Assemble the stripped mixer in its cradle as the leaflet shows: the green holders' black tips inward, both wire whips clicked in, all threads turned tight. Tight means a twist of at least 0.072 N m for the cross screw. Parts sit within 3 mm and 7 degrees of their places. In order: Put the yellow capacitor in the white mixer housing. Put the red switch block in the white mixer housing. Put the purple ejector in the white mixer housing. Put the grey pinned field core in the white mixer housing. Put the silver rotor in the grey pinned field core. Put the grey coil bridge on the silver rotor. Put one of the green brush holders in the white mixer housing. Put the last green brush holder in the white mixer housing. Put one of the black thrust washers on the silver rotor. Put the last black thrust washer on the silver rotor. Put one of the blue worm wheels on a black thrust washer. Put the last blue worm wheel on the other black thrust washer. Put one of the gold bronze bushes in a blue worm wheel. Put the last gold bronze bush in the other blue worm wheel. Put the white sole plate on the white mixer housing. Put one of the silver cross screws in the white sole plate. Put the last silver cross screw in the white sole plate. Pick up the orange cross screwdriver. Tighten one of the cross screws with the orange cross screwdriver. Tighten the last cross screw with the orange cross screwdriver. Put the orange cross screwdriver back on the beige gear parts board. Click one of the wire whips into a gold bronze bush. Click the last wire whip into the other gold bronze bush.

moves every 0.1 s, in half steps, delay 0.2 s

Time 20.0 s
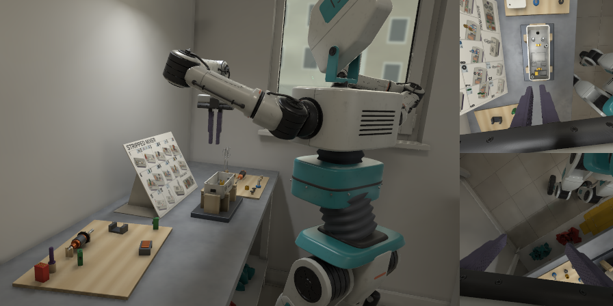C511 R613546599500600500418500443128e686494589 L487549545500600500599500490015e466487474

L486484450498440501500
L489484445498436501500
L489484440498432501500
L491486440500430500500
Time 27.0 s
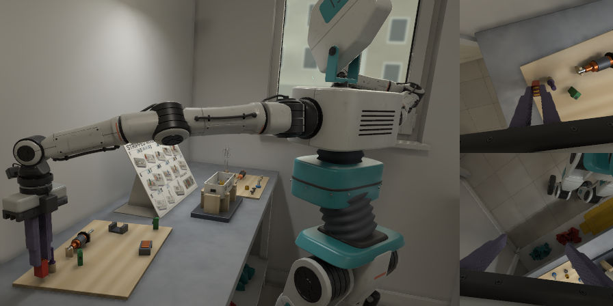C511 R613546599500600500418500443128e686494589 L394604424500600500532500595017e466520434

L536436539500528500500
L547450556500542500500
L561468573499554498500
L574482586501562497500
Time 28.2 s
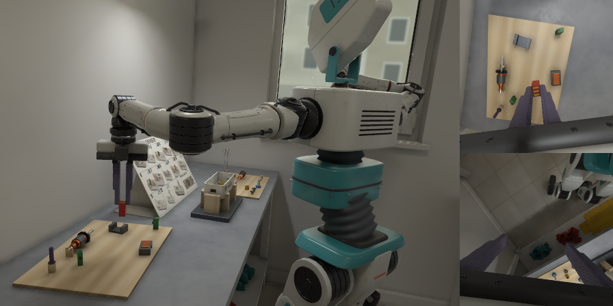C511 R613545599500600500418500443128e686494589 L431582468498600500599502512017e481520411

L577492591499568498500
L577490591499566498500
L579490590501566497500
L579490590501566497500
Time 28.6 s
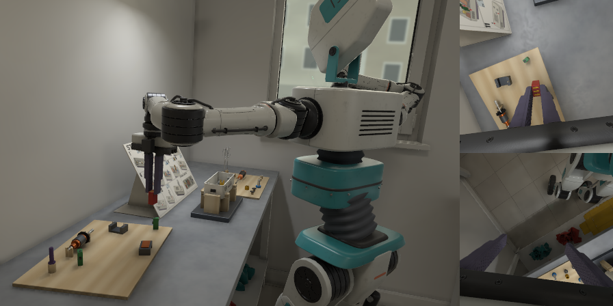C511 R613546599500600500418500443128e686494589 L447579487499600500593501463017e476517416

L577490591501566497500
L575490589499566498500e464470579
L575490589499566498500e467464588
L575488589502566499500
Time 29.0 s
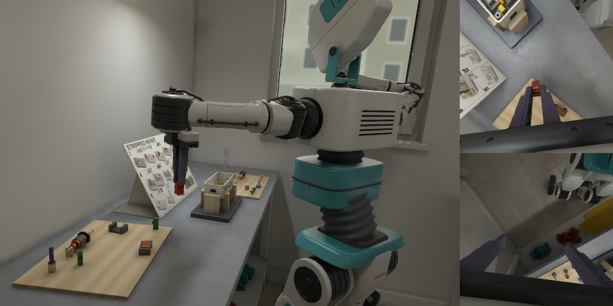C511 R613546599500600500418500443128e686494589 L464577507500600500563500422017e468513430

L577490589502564499500
L577490589501564497500
L572492586499562498500
L567494579502558499500
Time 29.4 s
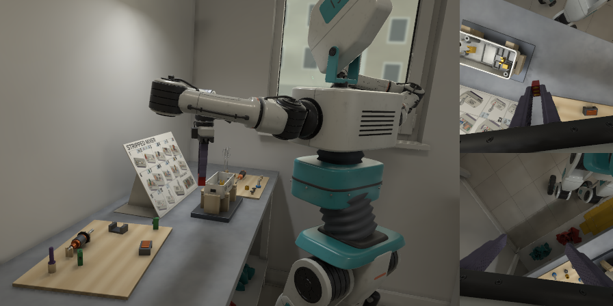C511 R613545599500600500418500443128e686494589 L481575527499600500518500402017e461506452

L551496561502544499500
L534496540502528499500e506490546
L516498518502514499500e505492522
L504500505e501496504
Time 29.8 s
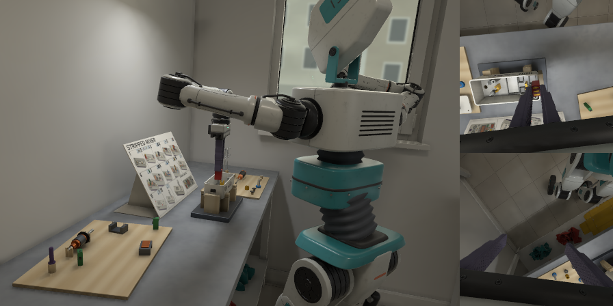C511 R614546599500600500418500443128e686494589 L494573542500600499479499402017e462503473

hold
hold
hold
L500502500
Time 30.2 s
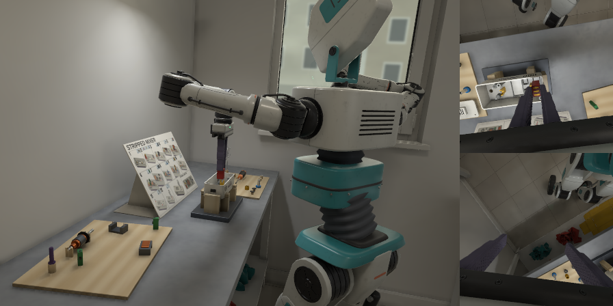C511 R613546599500600500418500443128e686494589 L495573544500600500476500403017e462501476

L496516501
L494532502499500498500
L496540501
L497538499
L499532498
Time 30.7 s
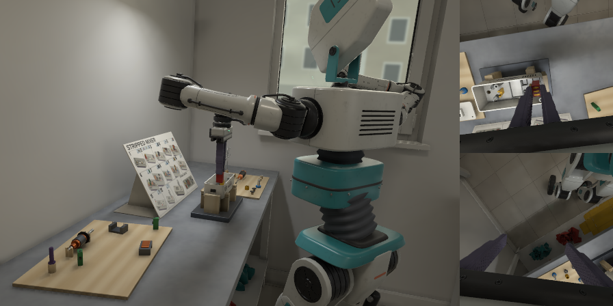C511 R613546599500600500418500443128e686494589 L495578544501600500476500403017e462503476

L500526500
L500522500
L500520500
L500512500
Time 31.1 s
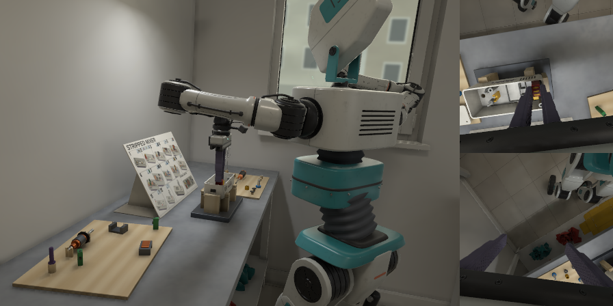C511 R613546599500600500418500443128e686494589 L494585544501600500476500403017e462506477

hold
L500500500
hold
L500500500498500501510
L500500500500500500505
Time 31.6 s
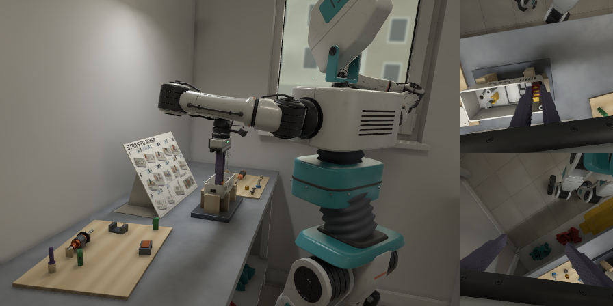C511 R613546599500600500418500443128e686494589 L494587544501600500476500403017e461508477

hold
hold
hold
hold
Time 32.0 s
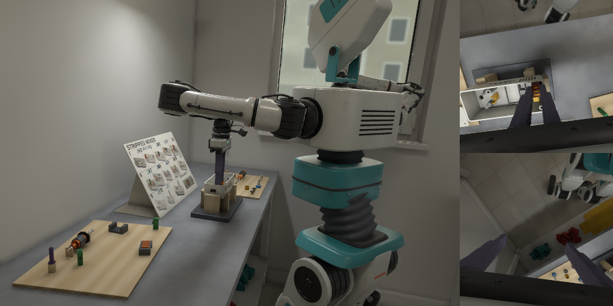C511 R613545599500600500418500443128e686494589 L494587544501600500476500403026e462508477

L500498500
L500490500
L500482500
L500478500
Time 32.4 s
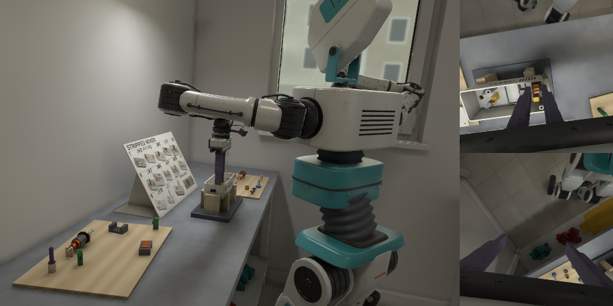C511 R613546599500600500418500443128e686494589 L494587544501600500476500403022e462508477

L500478500
L500486500
hold
hold
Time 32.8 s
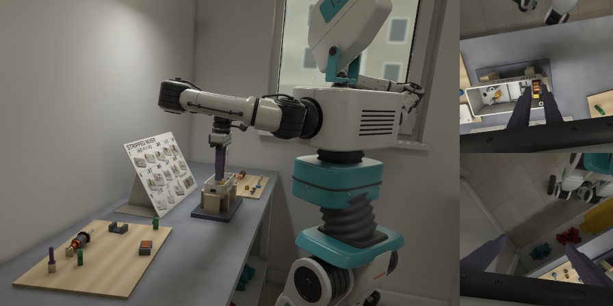C511 R613546599500600500418500443128e686494589 L494582544501600500476500403022e462506476

L487502485498486501508
L471502467498470501500
L451502446500454500500e493498427
L437504428501438502500
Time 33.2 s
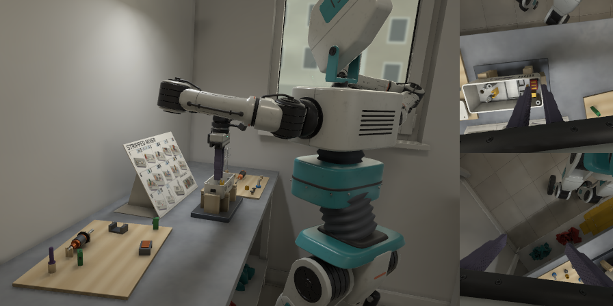C511 R614546600500600500418500443128e686494589 L492582542500600499483499401022e461506475

L428506418501428502500
L424508413498424501500
L424508413498424501500
L424510413498424501500
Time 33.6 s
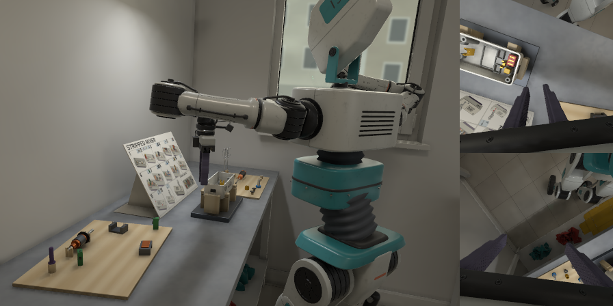C511 R613545599500600500418500443128e686494589 L478583526500600500531500405030e461508456

L424510413500424500500
L424510413499424503500
L424510413499424503500
L424512413498424501500
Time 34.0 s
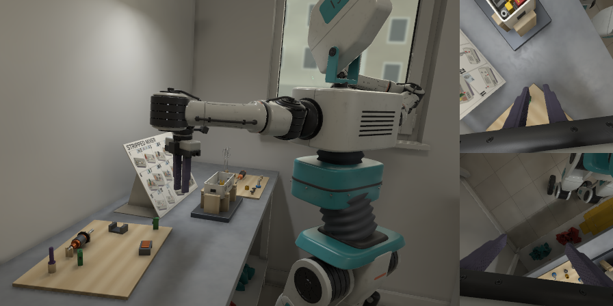C511 R613545599500600500418500443128e686494589 L461585506500600500578500438030e466513434

L422512414498426501500
L422510414499426503500
L424510413501424502500
L425510415501424502500
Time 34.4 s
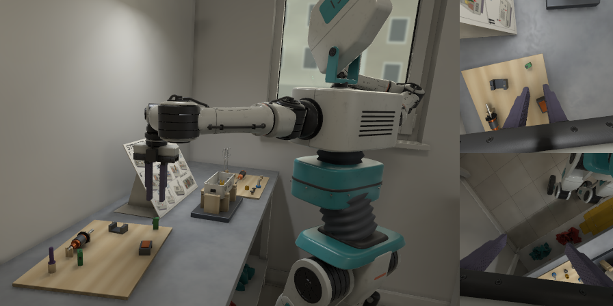C511 R613546599500600500418500443128e686494589 L447587490500600500599500484030e473516420

Re500498500 L425510415498424501500e515510482
L422512414498424501500
L422512414499426503500
L424512413499426503500
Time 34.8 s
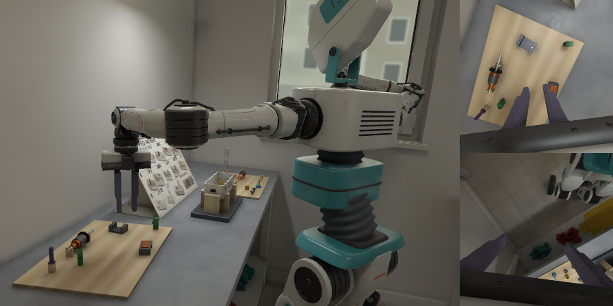C511 R613545599500600500418500443128e686494589 L428590468501600500588499548030e478518414

L423508416499424503500
L423510416499424503500
L426510419499428503500
L431510423499434503500
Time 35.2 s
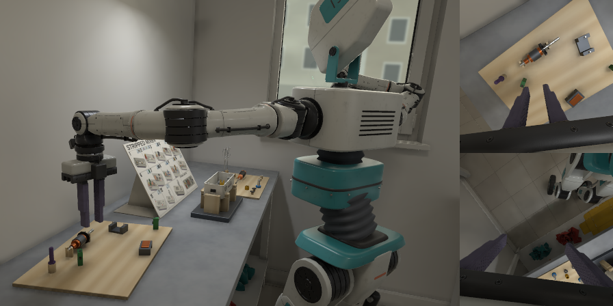C511 R613546599500600500418500443128e686494589 L411592449501600500546500589030e478518414

L444508442499448503500
L461504462499464503500
L479502481499484503500
L492500496499496503500
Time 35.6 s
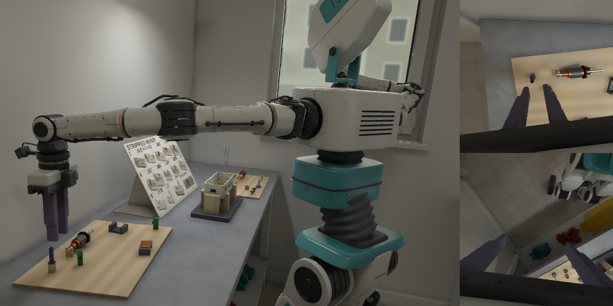C511 R613545599500600500418500443128e686494589 L398594434501600500503500600030e472516422

hold
hold
hold
L500500500
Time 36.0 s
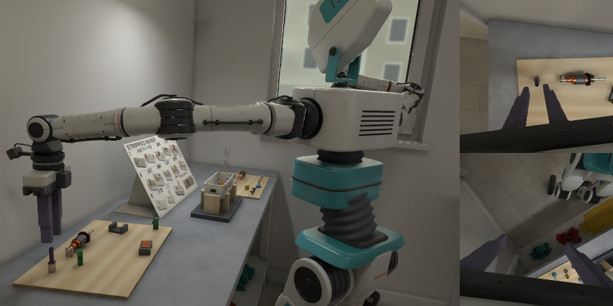C511 R613546599500600500418500443128e686494589 L396594432500600500498500600030e470516425

L500508500
L501520502499500498500
L501532502
L501538502
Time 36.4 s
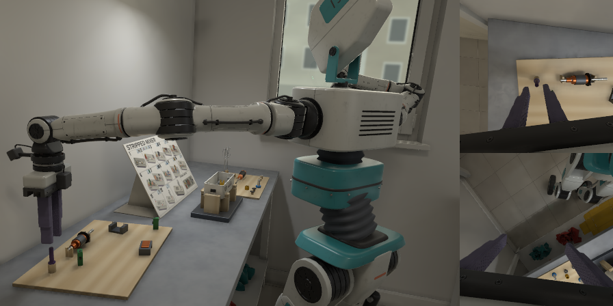C511 R613546599500600500418500443128e686494589 L396595432499600500498500600030e470516425

L500536500
L501526502
L500516500
hold
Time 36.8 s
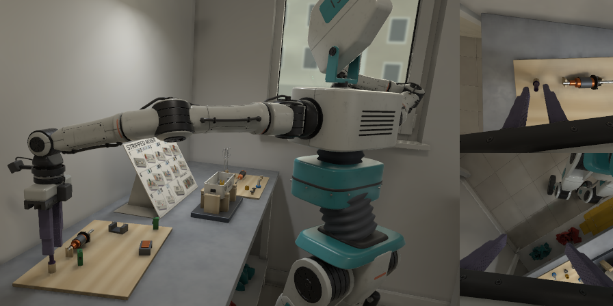C511 R613545599500600500418500443128e686494589 L396603433500600499498501600030e469517427

hold
L500500500
hold
L500500500500500500470
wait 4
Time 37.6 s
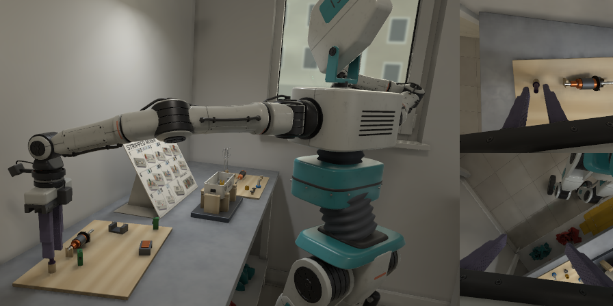C511 R613546599500600500418500443128e686494589 L396605433500600499498501600029e469518428

hold
L500490500
L500472500
L507452508500502500500
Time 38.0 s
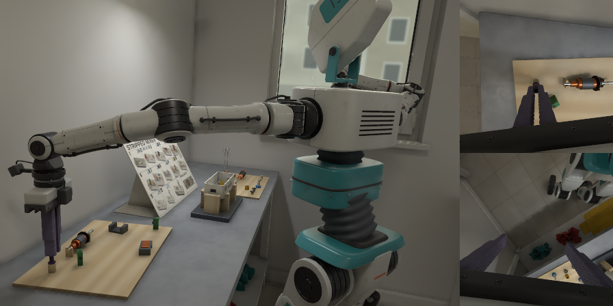C511 R613546599500600500418500443128e686494589 L396604433500600499498501600009e469518428

L516438522500508500500
L531440545500516500500
L550460570499524498500
L562478587501530497500
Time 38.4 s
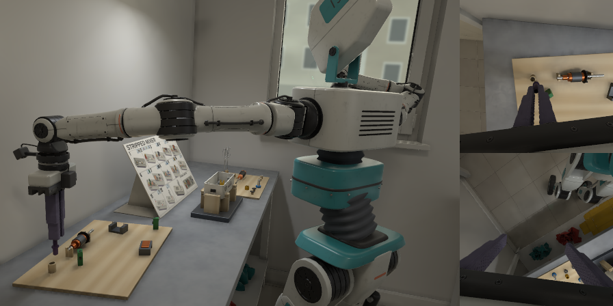C511 R613545599500600500418500443128e686494589 L398593436499600500502500600009e471516423

L565484593501534497500
L565484593501534497500
L565484593501532497500
L566486594501532497500
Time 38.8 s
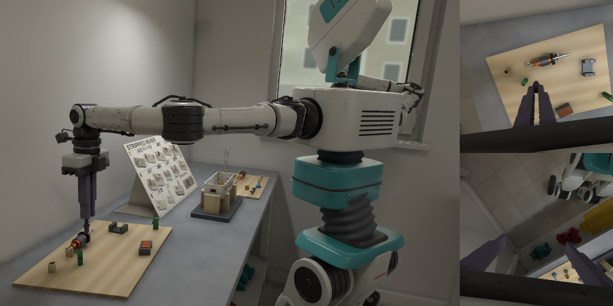C511 R613545599500600500418500443128e686494589 L411587455499600499525501597009e476517416

L566486594501534496500
L566484594501534496500
L566484594501532497500
L565484593502532499500
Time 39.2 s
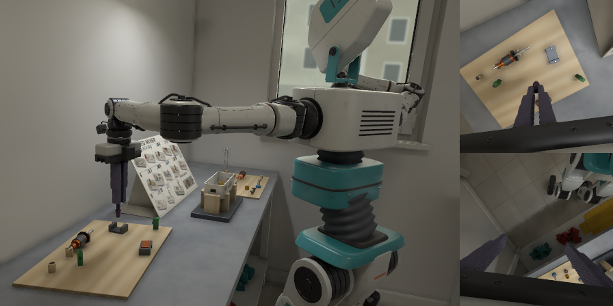C511 R613546599500600500418500443128e686494589 L425584475500600499549501587009e475516418

L565484593501532497500
L565484593499532498500
Re498500501 L565484593499534498500e472482557
L563484593502532499500
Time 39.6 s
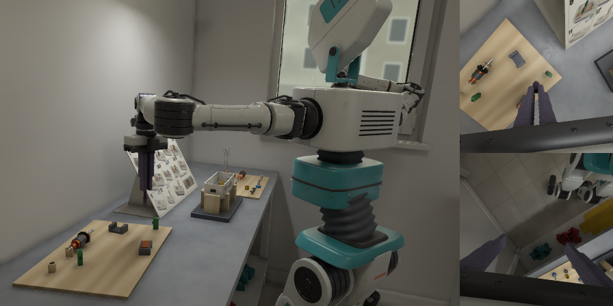C511 R613545599500600500418500443128e686494589 L440580496500600499568500573009e470515425

L561482592502532499500
L565484591499532498500
L563482593502532499500
L565484593502532499500
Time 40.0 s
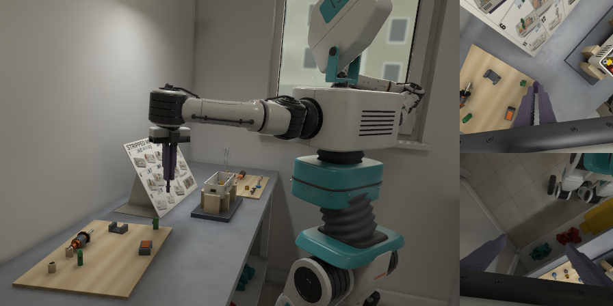C511 R613545599500600500418500443128e686494589 L454576516500600499584501554009e464511440

L565484591502534499500e492480593
L563486591502532499500e498476593
L563488593502532499500e504486599
L563490593502532499500e511490599
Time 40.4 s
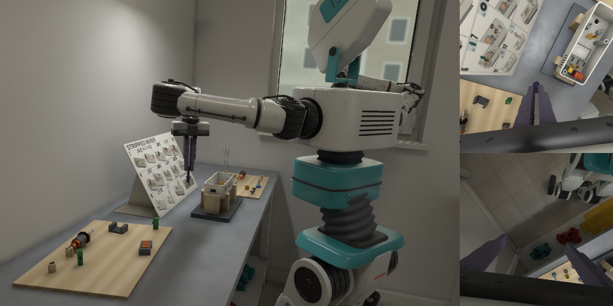C511 R613546599500600500418500443128e686494589 L468573536500600499595500531009e460507459

L565494593502532499500e518488597
L565496593502534499500
L563498593500534500500
L563498591502532499500
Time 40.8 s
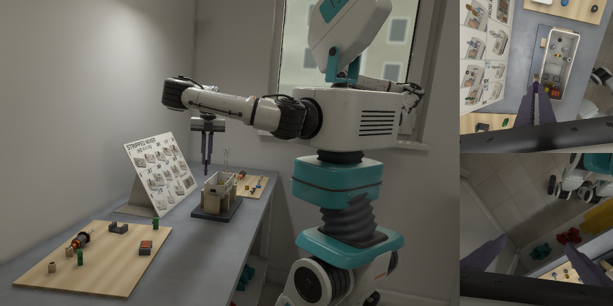C511 R613546599500600500418500443128e686494589 L482571557500600499600500507009e463504481

L560498588502530499500
L551498574502526499500
L538500553502518499500
L520500531503510501500
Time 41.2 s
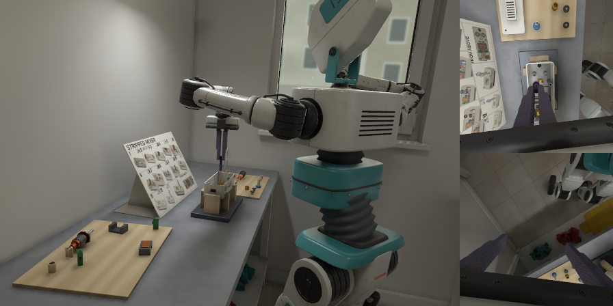C511 R613545599500600500418500443128e686494589 L496571576500600498598499482009e472504503

L506500513
hold
hold
hold
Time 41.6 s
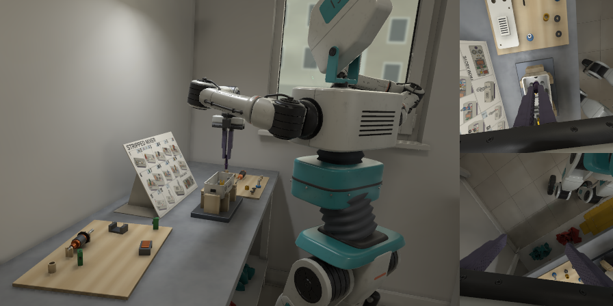C511 R613546599500600500418500443128e686494589 L500571582500600499597500476009e477504511

hold
L500514500
L498530501502500499500
L498542501
L500546500
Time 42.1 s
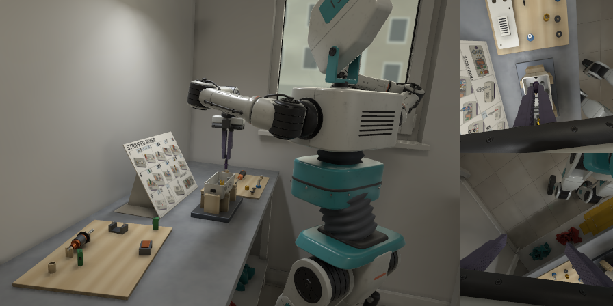C511 R613545599500600500418500443128e686494589 L500572582500600500597500476009e477505511

L501546497
L500544500
L500538500
L500532500
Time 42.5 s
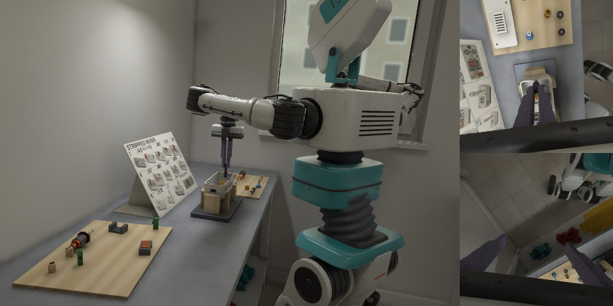C511 R613546599500600500418500443128e686494589 L500581582500600500597500476009e476509510

L500526500
L500522500
L500520500
L500518500
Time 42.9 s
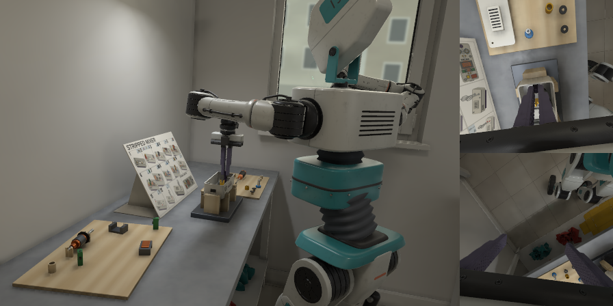C511 R613546599500600500418500443128e686494589 L500589582500600500597500476009e476513511

L500510500
hold
hold
L500500500500500500510
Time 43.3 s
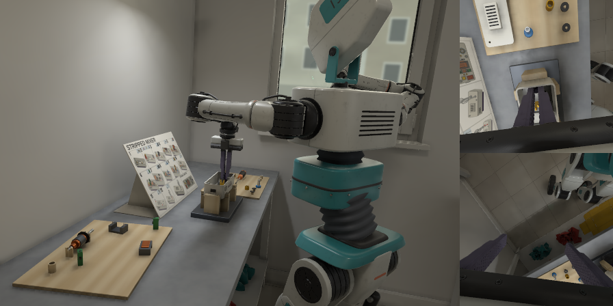C511 R613546599500600500418500443128e686494589 L500592582500600500597500476009e476515511

L500500500500500500505
hold
hold
hold
hold
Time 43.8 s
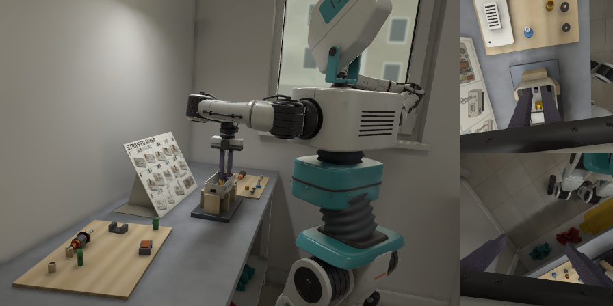C511 R613546599500600500418500443128e686494589 L500592582500600500597500476019e476515511

L500496500
L500480500
L498462501
L498452501
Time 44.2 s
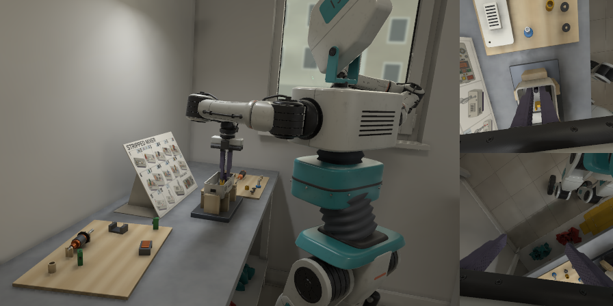C511 R613546599500600500418500443128e686494589 L500592582500600500597500476014e476515511

L500456500
L500472500
hold
hold
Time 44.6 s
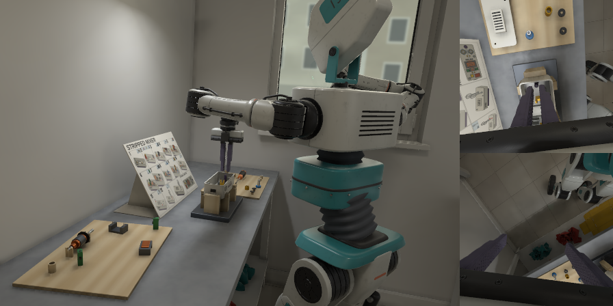C511 R613546599500600500418500443128e686494589 L500584582500600501597500476014e476511510

hold
L488502487500494500538
L472502471500486500500
L451500453500476500500
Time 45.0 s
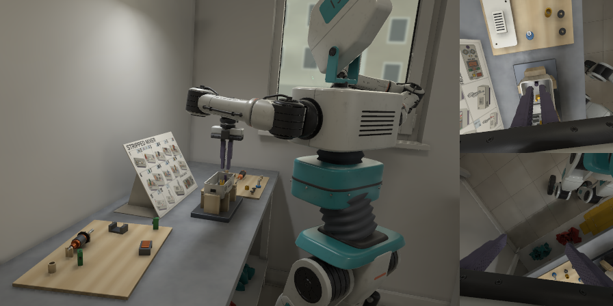C511 R613546599500600500418500443128e686494589 L499582582500600500597500476014e476510510

L436500438499468498500e462490432
L426500427497464499500e460492422
L423502424498462501500e464500419
L421502422498460501500e469500415
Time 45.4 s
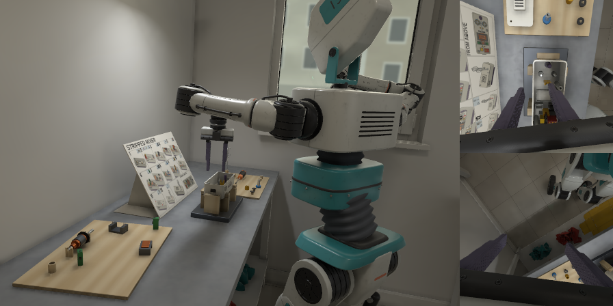C511 R613546599500600500418500443128e686495589 L488582570501600501600499496052e469509500

L421506422498460501500
L421506422498460501500
L421508422498460501500
L421508422500460500500
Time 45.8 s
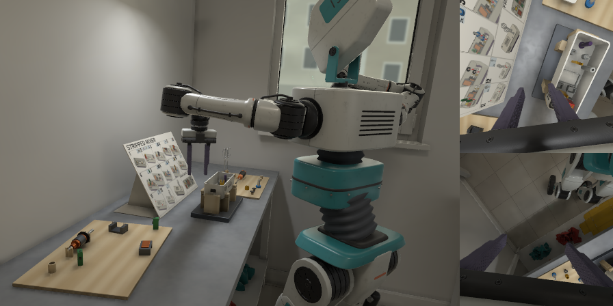C511 R613546599500600500418500443128e686494589 L470583553500600500596500526052e462509481

L421510424500462500500
L421510424498462501500
L421512422498460501500
L421512422498460501500
